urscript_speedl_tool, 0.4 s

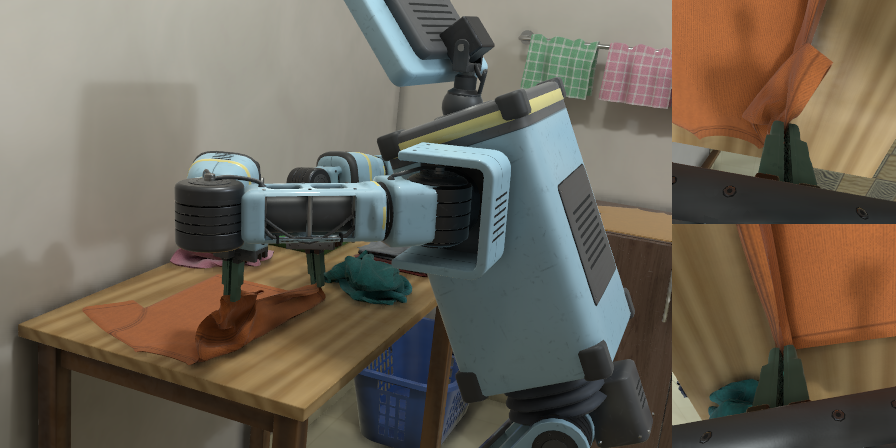R 11 615 1816, 17 98 -8, -89 18 42, 2. L -141 550 1518, 1 100 0, 91 -1 -42, 3. Base. Camera 1461, 2 26 97, 100 -8 0

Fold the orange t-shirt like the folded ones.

speedl(in_tool([0.001, -0.032, 0.015, -0.23, -0.01, 0.00]), a=5) # right
rq_move(252) # right
speedl(in_tool([0.000, 0.091, 0.027, 0.13, 0.02, -0.35]), a=5) # left
rq_move(254) # left
set_base([0.000, 0.000, 0.000])
